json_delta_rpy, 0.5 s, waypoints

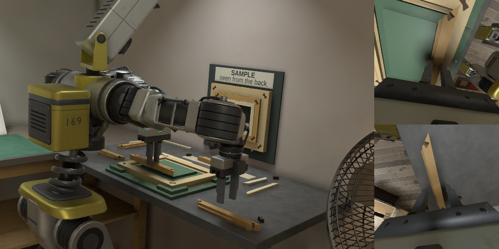R 258 -363 923, 0 0 -100, 100 1 0, 43. L 290 3 935, 0 1 -100, -100 -1 0, 20. Base. Camera -638 -1091 1339, 69 70 -19, 72 -69 7

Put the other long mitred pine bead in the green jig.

{"right": {"position": {"x": -0.6, "y": 0.2, "z": -38.0}, "rotation": {"roll": 0.3, "pitch": 0.2, "yaw": -0.1}}, "left": {"position": {"x": 0.2, "y": -1.8, "z": -17.8}, "rotation": {"roll": 0.9, "pitch": -0.1, "yaw": 0.0}, "grip": 0.00}}
